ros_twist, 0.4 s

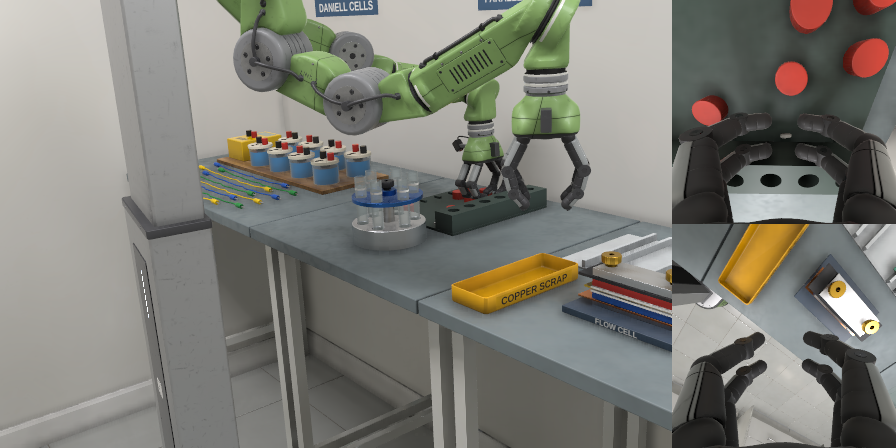R 338 -527 205, 0 0 -100, 79 -61 0, 42, tips 19 -28 146, 18 29 146, -18 29 147, -18 -29 147. L 626 51 28, 1 -6 -100, 99 17 0, 25, tips 18 21 131, 18 -20 131, -18 -20 131, -18 20 131. Base. Camera -345 -1391 508, 36 89 -29, 91 -40 -8

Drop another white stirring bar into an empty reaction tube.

right_twist: {linear: {x: -0.001, y: 0.000, z: 0.000}, angular: {x: 0.00, y: 0.00, z: 0.00}}
right_gripper: {position: 0.042}
right_thumb: {thumb_x: 0.000, thumb_y: 0.000, thumb_z: 0.000}
right_index: {index_x: 0.000, index_y: 0.000, index_z: 0.000}
right_middle: {middle_x: 0.000, middle_y: 0.000, middle_z: 0.000}
right_ring: {ring_x: 0.000, ring_y: 0.000, ring_z: 0.000}
left_twist: {linear: {x: 0.004, y: -0.010, z: -0.041}, angular: {x: 0.00, y: 0.00, z: 0.00}}
left_gripper: {position: 0.025}
left_thumb: {thumb_x: 0.000, thumb_y: 0.000, thumb_z: 0.000}
left_index: {index_x: 0.000, index_y: 0.000, index_z: 0.000}
left_middle: {middle_x: 0.000, middle_y: 0.000, middle_z: 0.000}
left_ring: {ring_x: 0.000, ring_y: 0.000, ring_z: 0.000}
cmd_vel: {linear: {x: 0.000, y: 0.000}, angular: {z: 0.000}}
